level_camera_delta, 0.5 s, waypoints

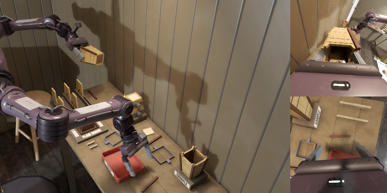R 20 954 814, 38 88 -30, -61 -1 -79, 110. L -273 750 1368, 69 40 -61, -56 -26 -79, 80. Base. Camera 1037, 2 59 81, 100 -4 0

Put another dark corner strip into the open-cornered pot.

R518530474499507498500 L500500501501500500487 B500500500
